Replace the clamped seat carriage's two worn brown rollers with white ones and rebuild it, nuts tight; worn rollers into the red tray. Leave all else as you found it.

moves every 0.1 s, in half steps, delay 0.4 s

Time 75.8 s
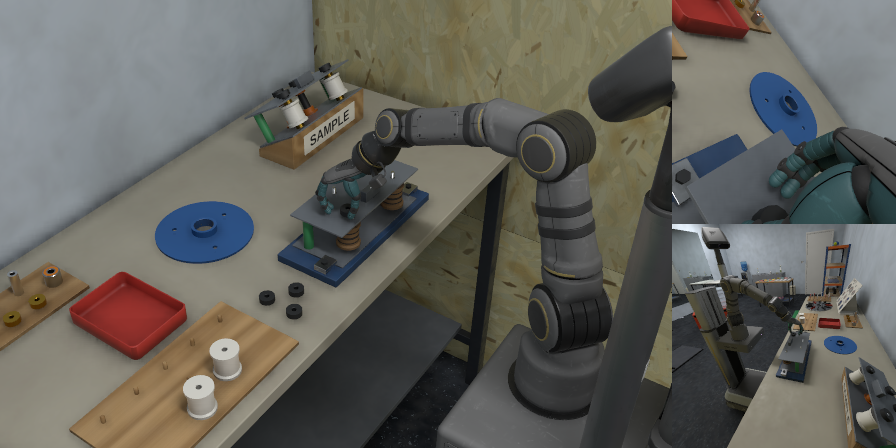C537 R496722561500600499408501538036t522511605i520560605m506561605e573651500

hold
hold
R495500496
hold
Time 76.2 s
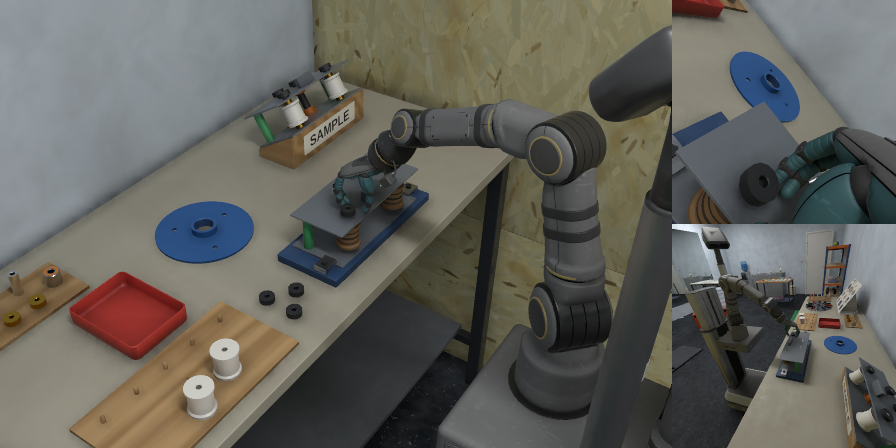C537 R502722562500600500412500548030t512519604i520562605m506560605e575650496

hold
R473500485500484500500
R455500480500474500500
R471500518500482500500
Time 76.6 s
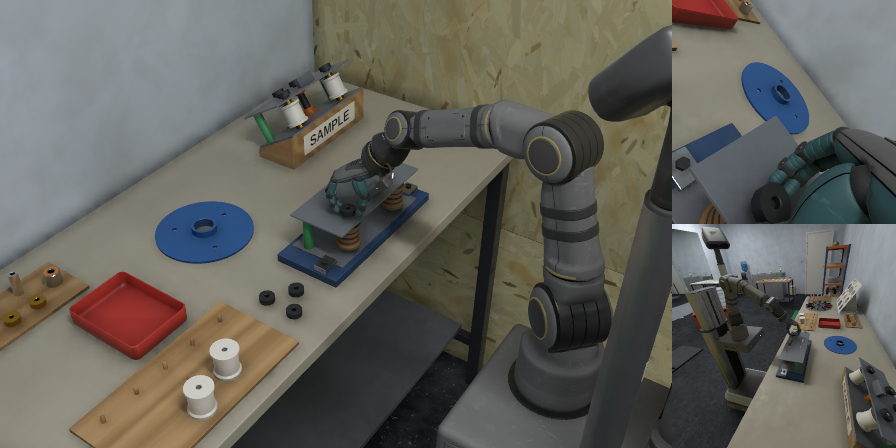C537 R500722560500600500410500543030t513518605i520561605m506560605e574650496

R510500564500504500500
R553500563500532500500t500506499
R575500528502544499500t494510499
R545500459500528500500t494512498
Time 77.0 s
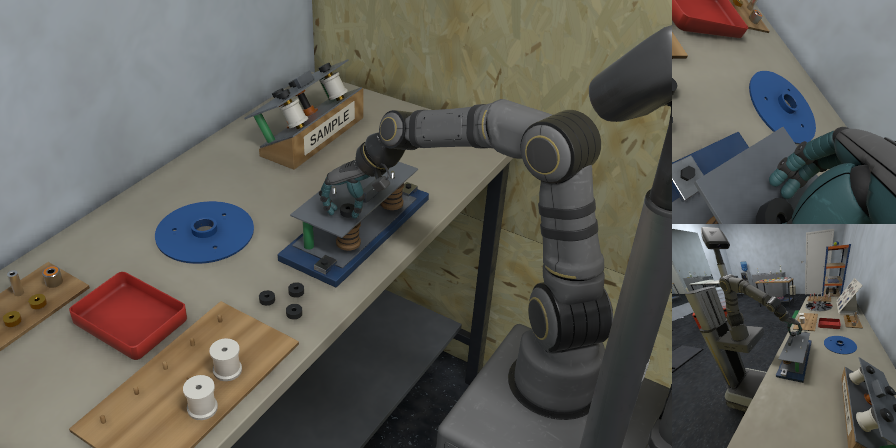C537 R497722558500600500408500538032t512516605i520561605m506560605e574651498

R498498409500502500500t498503500
R449500426500472500500t500499500
R427502468499456498500i501490499
R457502537499470498500m501492499
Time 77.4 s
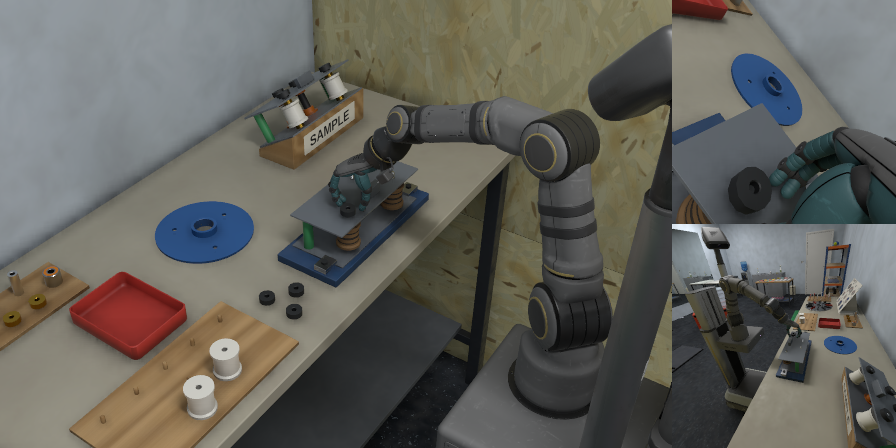C537 R503722565500600500412500548030t513518604i520561605m506560605e574651499

R502500591500498500500i500498500
R551500577500528500500m500499500
R577500534501544502500t493504500i500501500
R545500464501528502500t491509499
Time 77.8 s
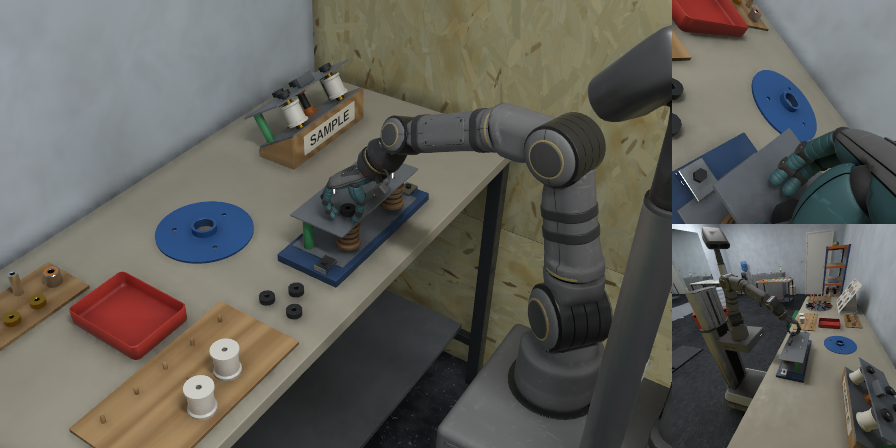C537 R497722555500600500408500539030t512518604i520561605m505562605e574649494

R499500411500502500500t497504500
R449500426500472500500t500501500
R427502468499454498500i501491499
R456502535499468498500i500493500
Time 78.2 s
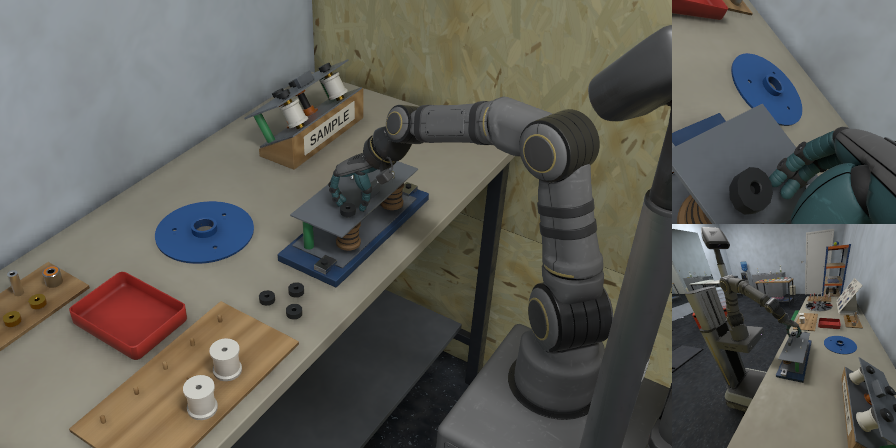C537 R501722565500600500411500546032t515515605i520560605m506560605e574651499

R502498591500496500500i500498500
R552500576500528500500
R576500532501544502500t492504499i500501500
R545500464501528502500t491509499
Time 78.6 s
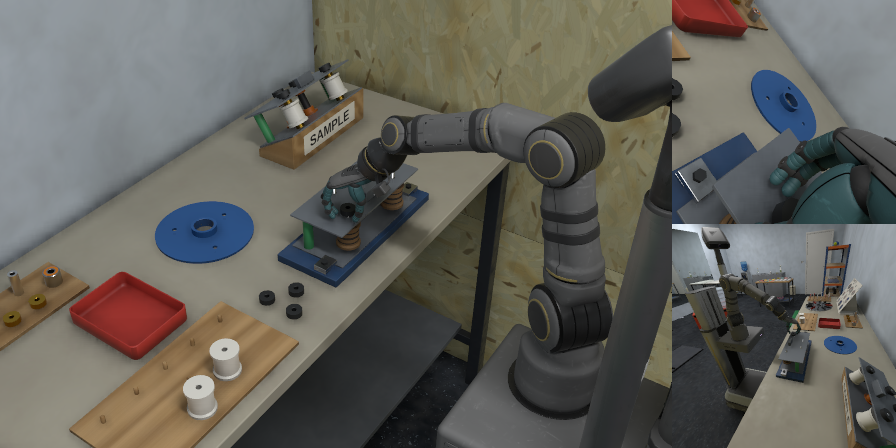C537 R497722555500600500408500539030t513518604i520561605m505562605e574649494

R497498412500502500500
R449498426500472500500t500501500
R429502471499456498500i500490499
R459502538499470498500
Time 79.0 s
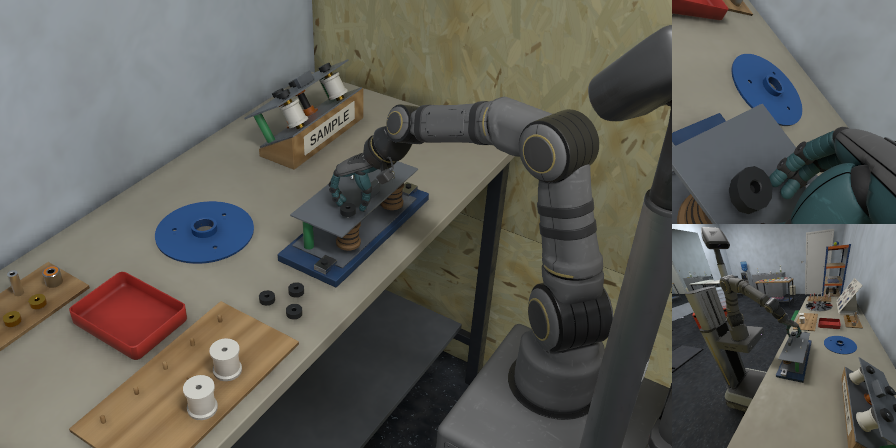C537 R503722564500600500412500548031t514516605i520560605m505560605e573651498

R502500591500498500500i500498500
R552500576500528500500
R572500538501544502500i500501500
R531502486500524500500t495509499
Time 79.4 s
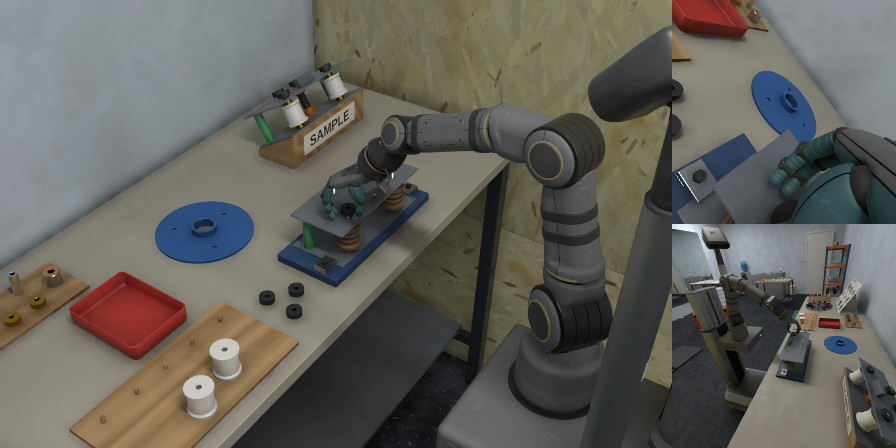C537 R497722555500600500408500538030t512518604i520561605m505562605e574649493

R482498457500498500500t499503500i500497500m500498500
R467498462500484500500t500505500i500496500m500495500
R477500482i500499500
R497496495t500504500m500495500
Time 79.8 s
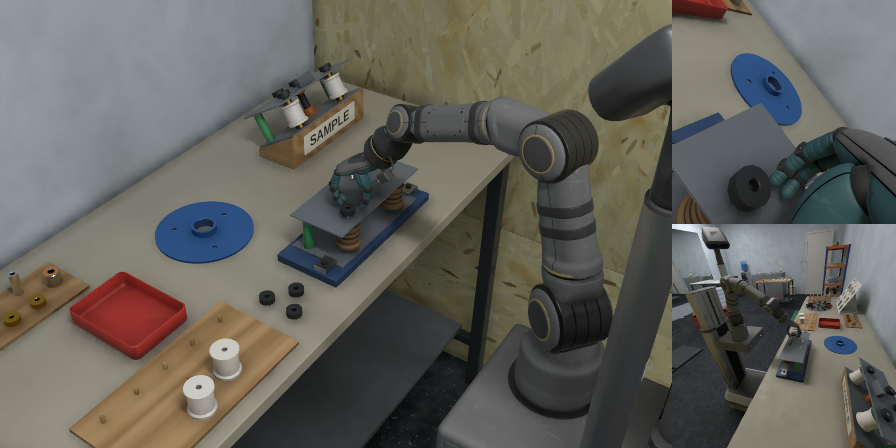C537 R503722565500600500412500548031t513517604i520560605m505560605e573651498

R500494500500492500500t501504499i500497499m500499499
R500492500500468500500t502513497i499492499m500494498
R500490500500442500500t503522493i499487497m499490496
R500486500500432500500t503521493i499490497
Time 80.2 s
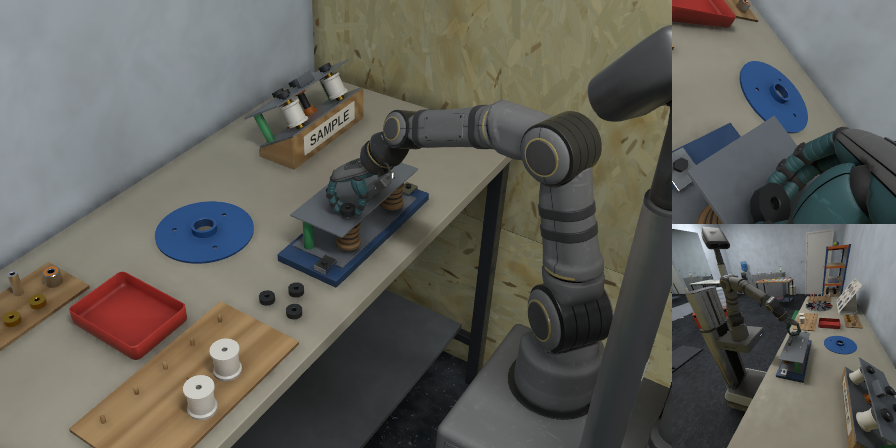C537 R500722560500600500410500544026t512520605i520559605m505557605e574650495

R501480502500440500500i499489497m500490496
R501476502500462500500i498489497m500490496
R500474500500480500500
R500480500
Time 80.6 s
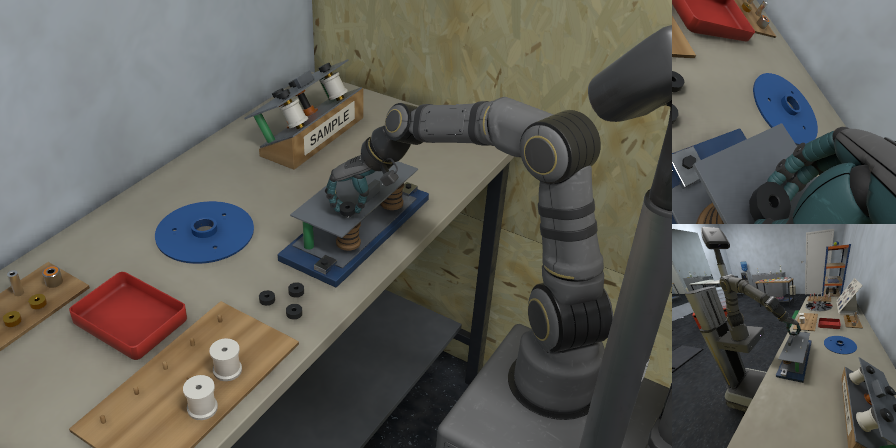C537 R500721560501600500404500528022t512522604i520558605m505556605e574650497

hold
hold
hold
hold
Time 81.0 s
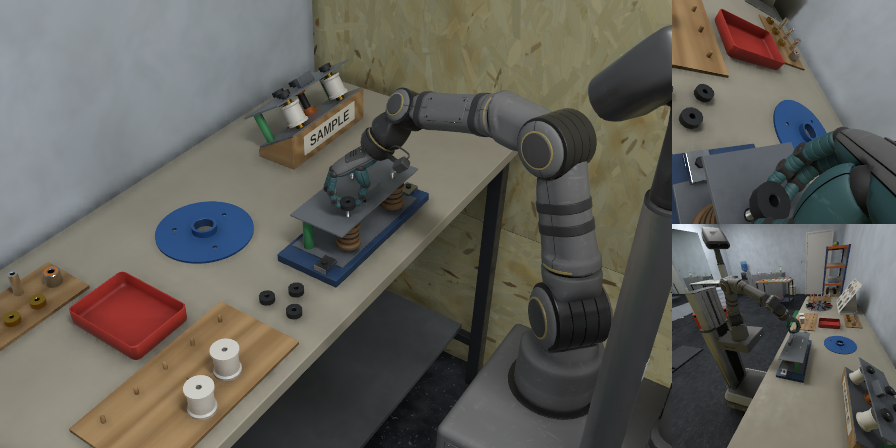C537 R500717560500600500400500507022t512522604i520558605m505556605e574652502

R494482485498500501500
R485470461497500502500
R474480423494500502500
R462506390492500503500
R457544374490500502500
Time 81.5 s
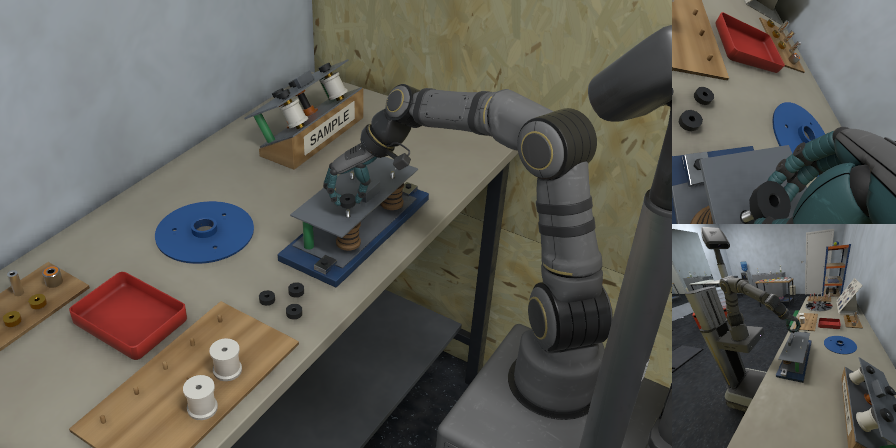C537 R500716560500600500400500507022t512522604i520558605m505556605e574652502

R457576372490500502500
R462604385490500502500t503522493i498487497m500489496
R469624402490500502500t503523492i498486496
R477630428491500504500e485514545
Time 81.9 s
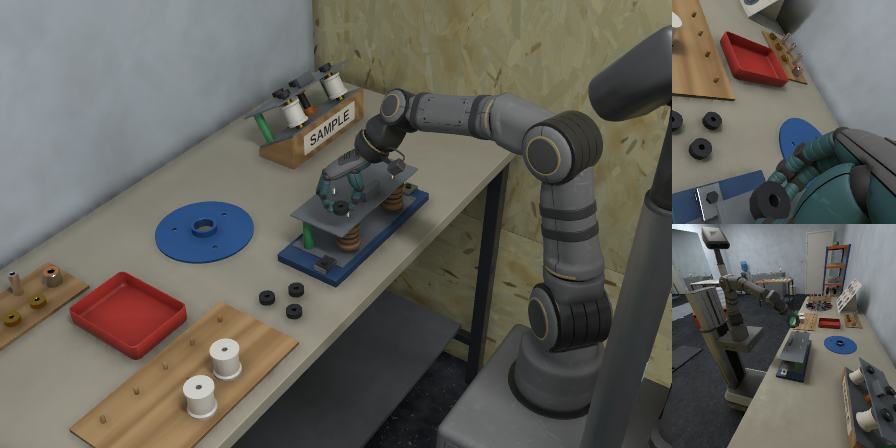C537 R495714548499600497400499507022t512522604i520558605m505556605e574650496

R486628451492500503500
R493604473
R498576487t502518495i499490498m500492497
R499544496t501506499i500497499m500497499
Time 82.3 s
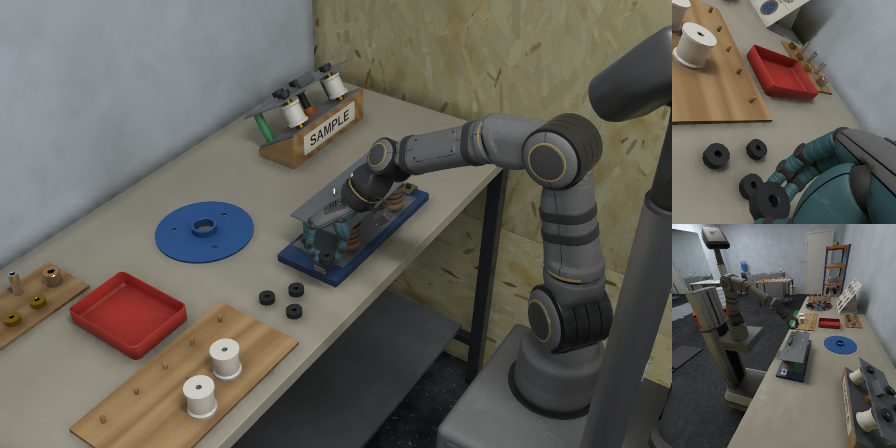C537 R489730531498600492400498507022t512522604i520558605m505556605e573649493

Rt500499500i500501500m500501500
Rt500499500i500502500m500501500
Rt500499500i499502500m500502500
Rt500498500i500502500m500502500
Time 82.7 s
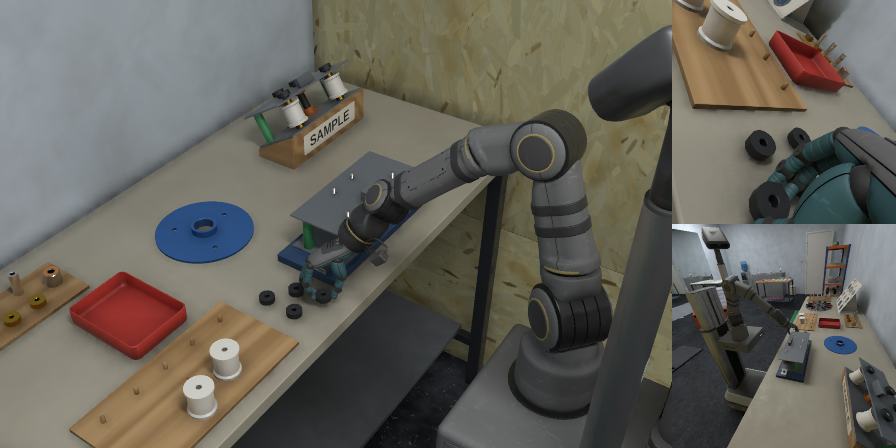C537 R488745526497599489400497507022t512522604i520558605m505556605e571652502

Rt500494500i500505500m500506500
hold
Rt501496500i500502500
Rt501499500
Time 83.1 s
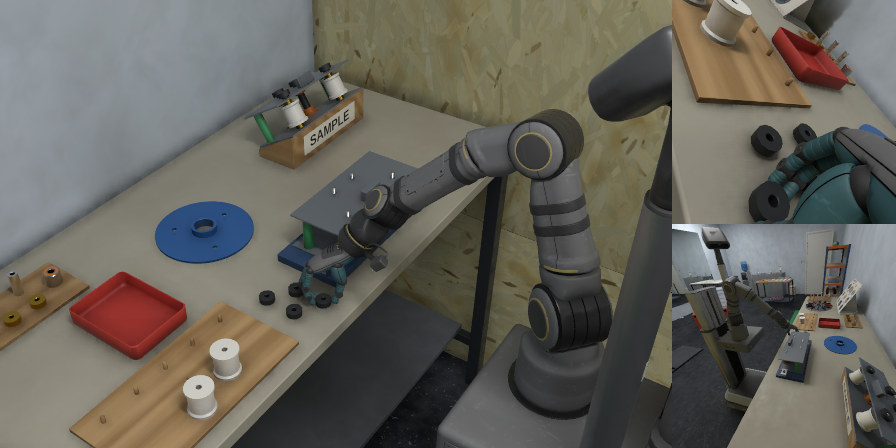C537 R488747526496599489400497507027t512520604i520560605m505558605e570653504

hold
hold
R501472502
R503442505501504502500t500503500i500497500m500497500
R509406520505512507500t500506499m500497499
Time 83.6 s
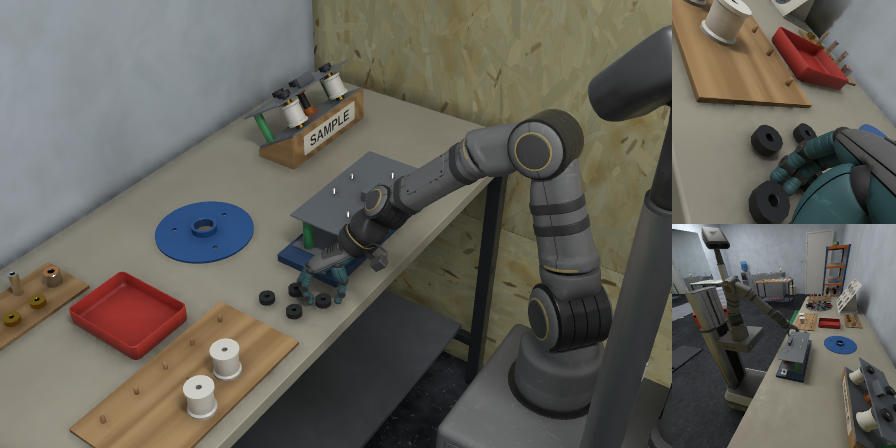C537 R488747526496599489400497507036t513515604i520564606m505564605e570653504

R519384538508520512500t500502500m500498500
R532378563510530515500t500507499i499496499m500497499
R542382585513536518500t500500501i499500500m500500501
R550396604514540520500i500501500
R557410617516542520500
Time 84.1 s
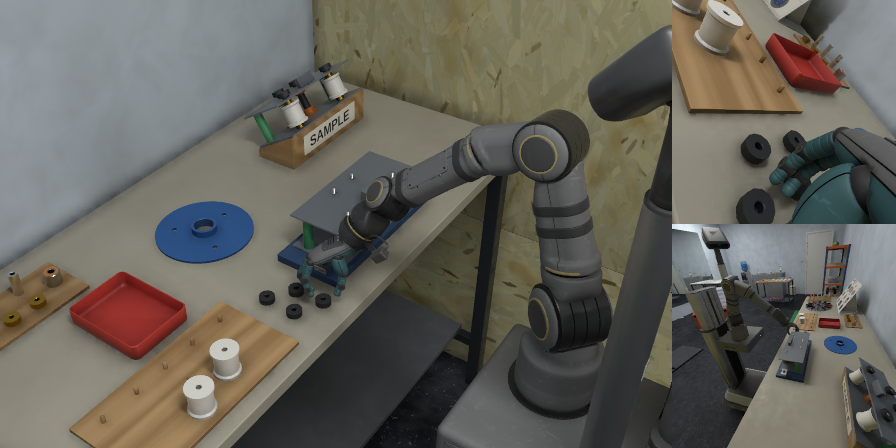C537 R488741527495599490400496508032t513517604i520561606m505562605e572651499

R561426626516542520500
R563440634516542520500t500499500
R565458640516540520500
R566476637515538519500
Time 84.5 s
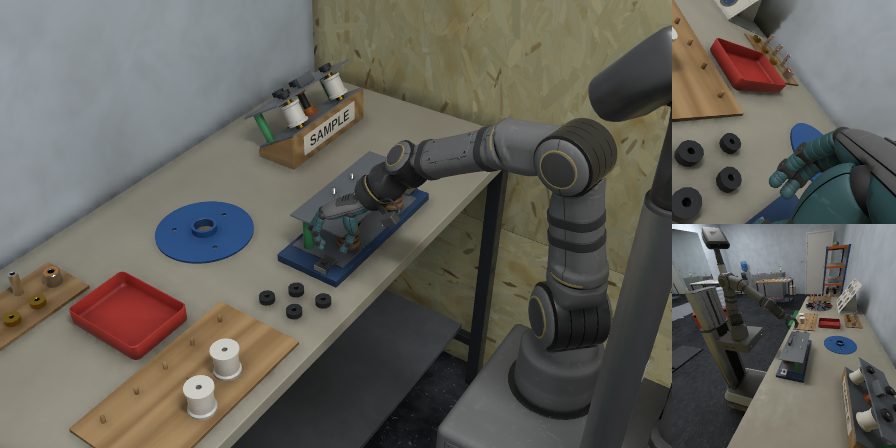C537 R493723538486599498404487525028t513519605i519560605m505561605e576648485

R557504621513532515500
R547526596511526512500
R531530562
R516522533
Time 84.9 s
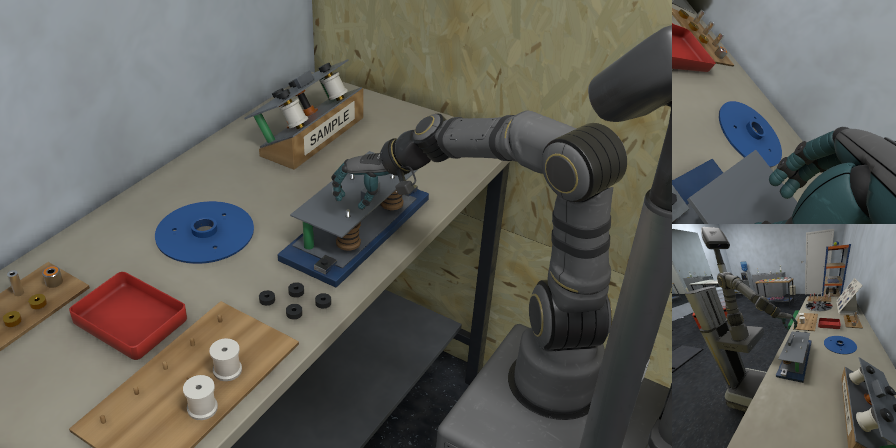C537 R502712558476597510414474543030t513518605i520561605m505561606e578647483

R507510514501504502500
hold
hold
R498500501
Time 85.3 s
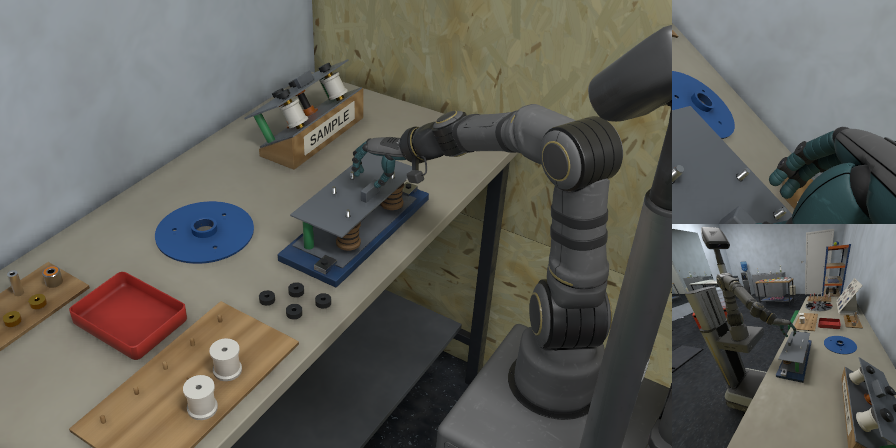C537 R510713573471594519422465553031t513518605i520561605m505561606e579648490

R498502501
R498514501
R498530501
R500540500
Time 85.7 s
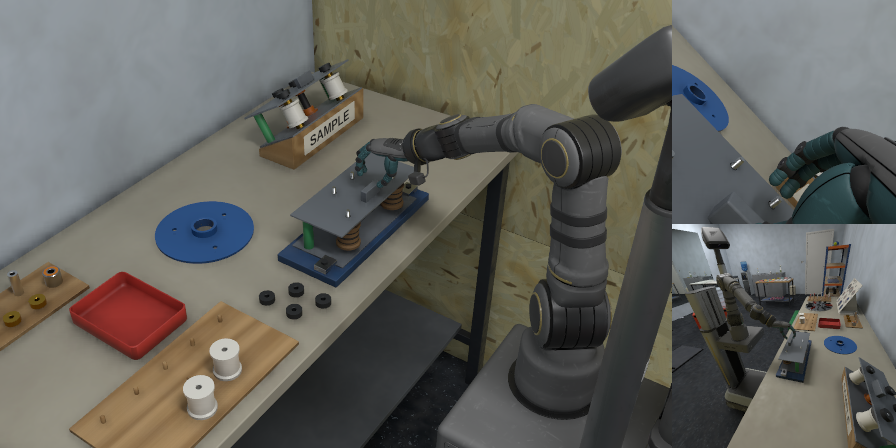C537 R511715576471593521424464554031t513518605i520561605m505561606e579648491

R500540500499502498500t500504500i500497500m500496500
R500528500t500506500i500495500m500494500
Rt500506500i500495500m500494500
R500508500500500500500t500506500i500495500m500494500
Rt500505500i500495500m500494500
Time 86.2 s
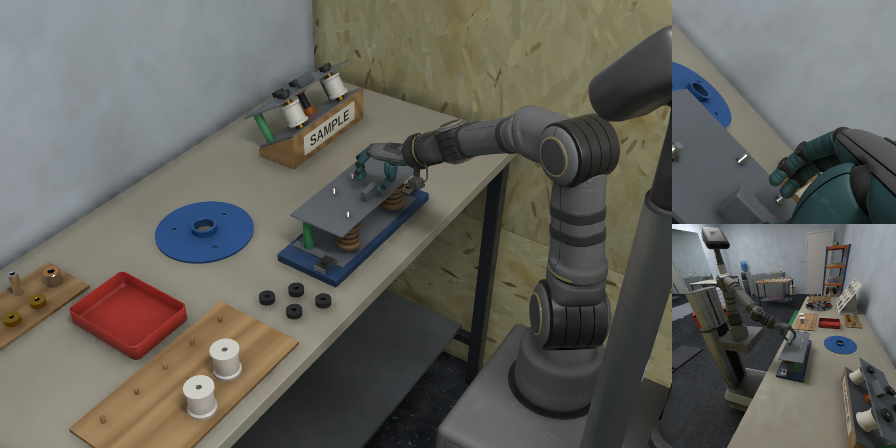C537 R511717576471593521424464554031t513518605i520561605m505561606e579649493

Rt500505500i500495500m500494500
Rt500506500i500495500m500494500
Rt500501499i500494500m500499499
Rt500505498i500498499m500496498
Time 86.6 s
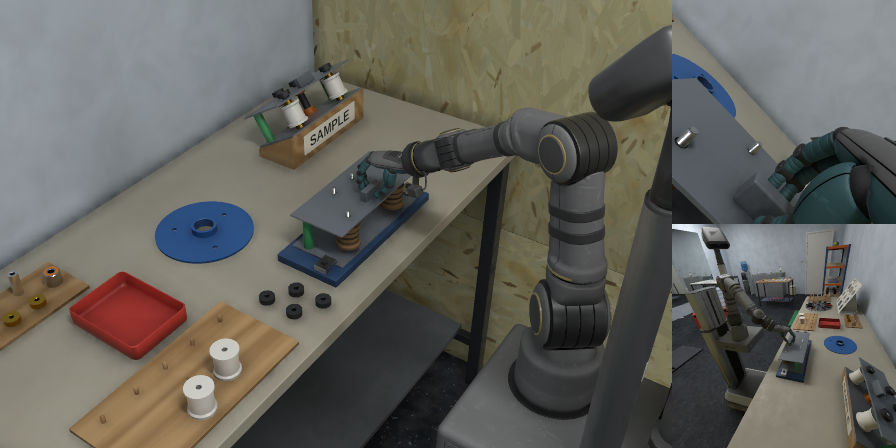C537 R511722576471594521424465555019t513524605i520556605m505555606e578649494

Rt501512496i499496498m499493496
Rt502519494i498494497m499490496
Rt502520493i498492497m499490496
R498498501
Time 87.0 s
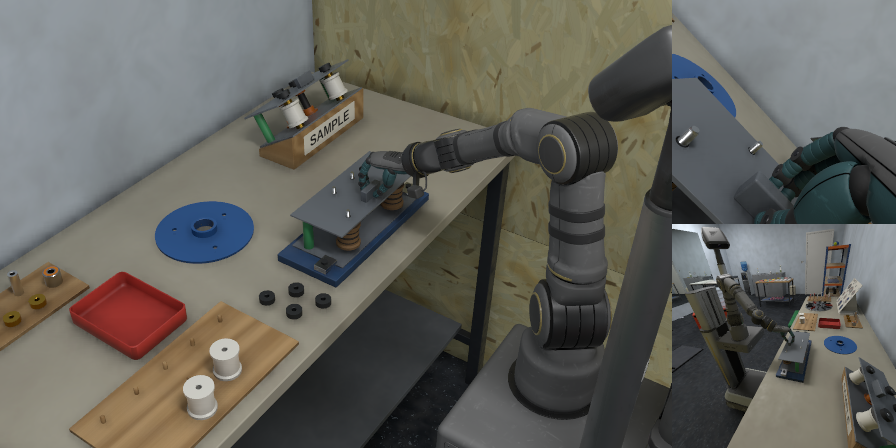C537 R511722576471593521424464555012t513526605i520551606m506551607e578649494

R498492501m500490495
R498484501
R498476501
R500468500
R500458500
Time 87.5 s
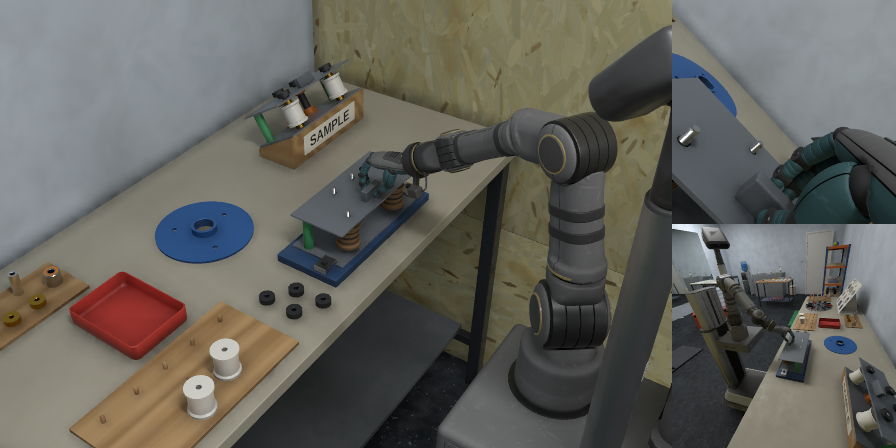C537 R511722576471594521424465555010t513528604i520551605m505551606e578649494

R501448502
R501454502
hold
hold
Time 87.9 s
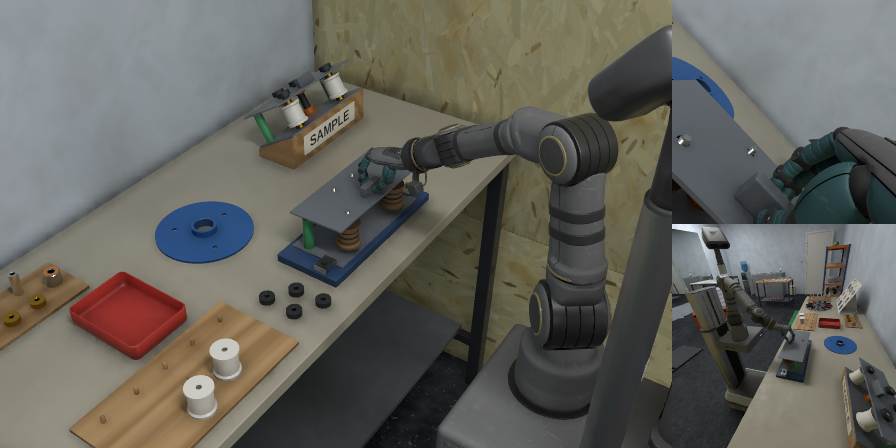C537 R511720576472594521424465555010t513528605i520551605m506551606e578649493

R500492500501500502500
R500496500
hold
hold
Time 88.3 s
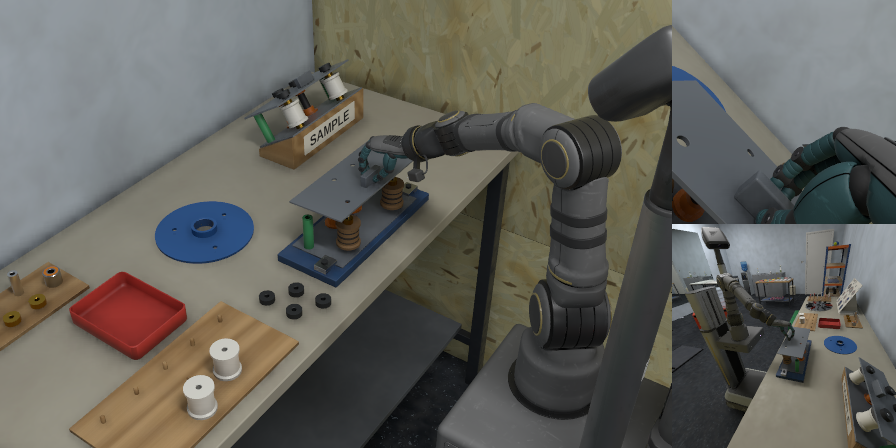C537 R511714576472594521424465555010t513528604i520551605m506551606e579648490

hold
R508492512
R520486525
R538480544
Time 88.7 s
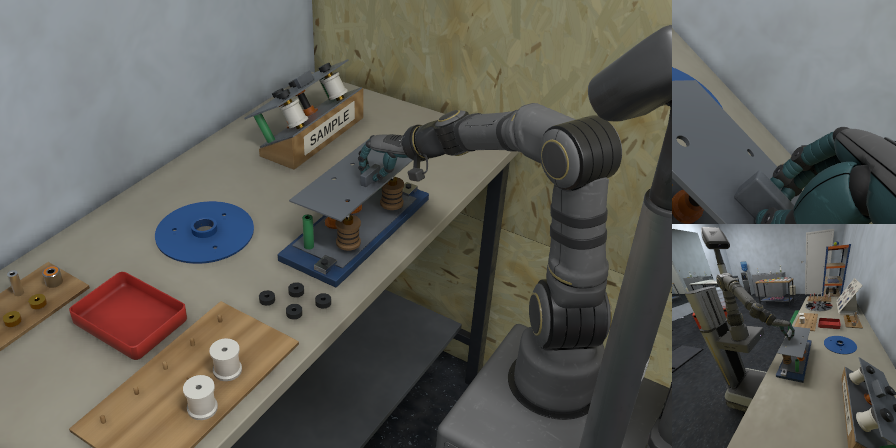C537 R511713576471593521424464555010t513528604i520551605m506551606e579648490

R555478562501500502500
R568480577
R578484587
R581488592501500502500
R585492594e524522566
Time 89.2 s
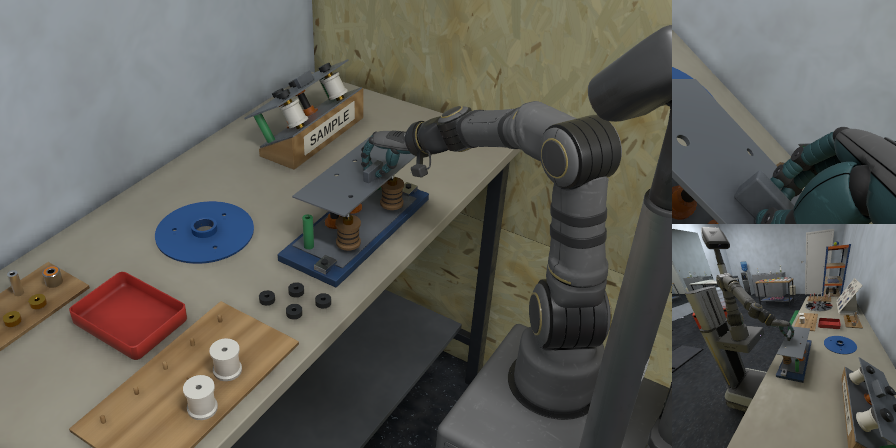C537 R512712578471593521424464555010t513528604i520551605m506551606e579648491

R585496594
R585500594501500502500
R585504594502500503500
R584510593
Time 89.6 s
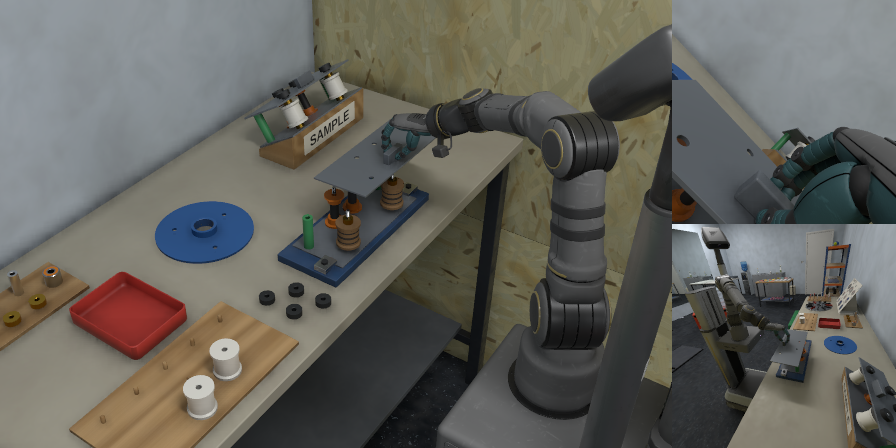C537 R524709591471593521424464555010t513528604i520551605m506551606e581650498

R584516593
R581522592
R580532591
R578540587502500503500
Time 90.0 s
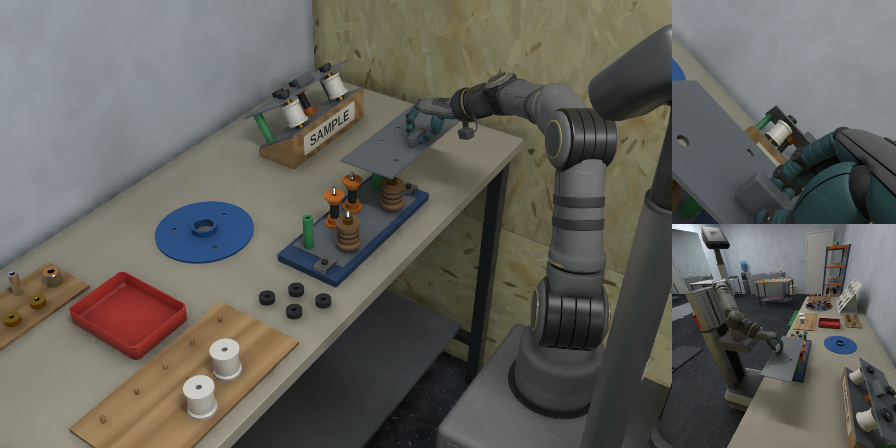C537 R535709603470593521424464554010t513528604i520551605m506551606e585655509

R575554584
R571564577
R562578569
R553590558
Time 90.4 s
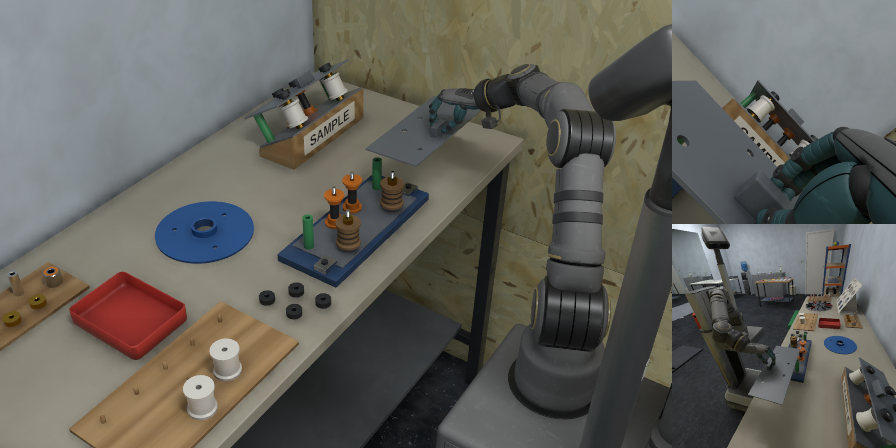C537 R548712617469593521425463554010t513528604i520551605m506551606e589663521

R538598544
R526600531
R517588517
R508572509
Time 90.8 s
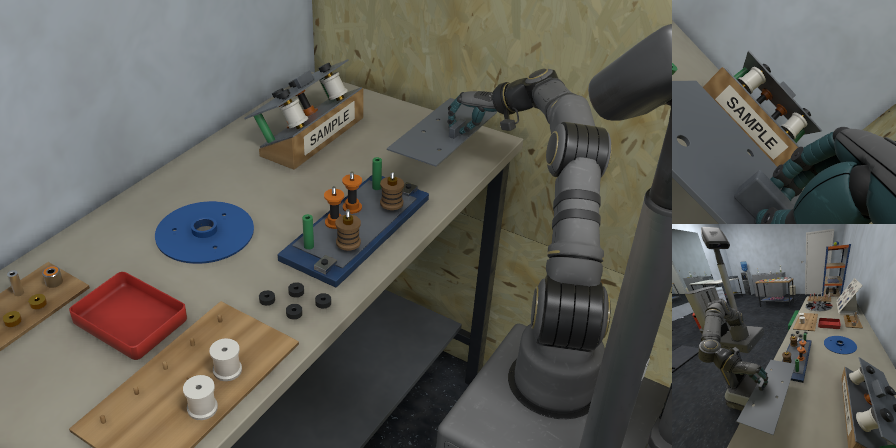C537 R561722631468592522425462554010t513528604i520551605m506551606e593677532

R504550502
R500536500t501513496i499494498m499492496
R500520500t500505499i500498500m499497499
Rt500499500i500501500m500501500
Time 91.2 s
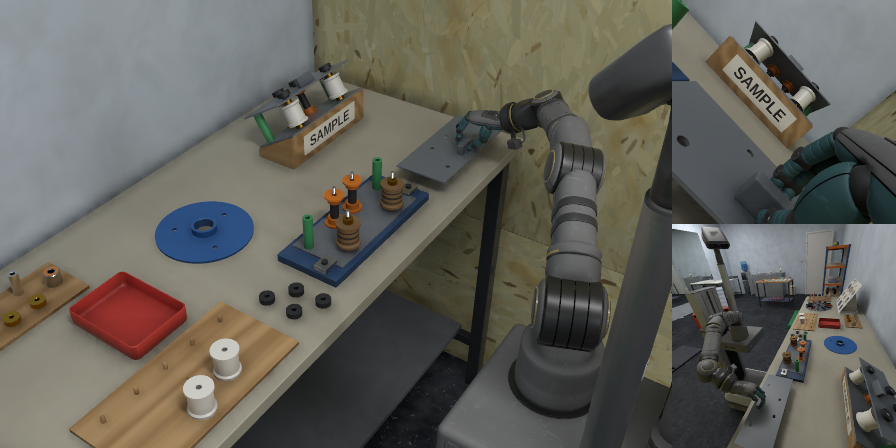C537 R566736637468592522425462554010t513528604i520551605m506551606e595690539

Rt500499500i500501500m500501500
Rt500498500i500502500m500502500
Rt500498500i500502500m500502500
Rt500495499i500506499m500507499
